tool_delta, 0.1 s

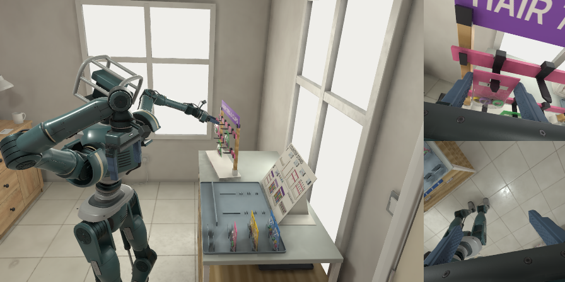R -240 424 797, 1 100 0, -32 0 -95, 110. L 51 657 1931, 88 44 20, 23 0 -97, 69. Base. Camera 933, 1 38 92, 100 -3 0

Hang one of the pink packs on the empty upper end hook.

L500500500500500500510 B500500500
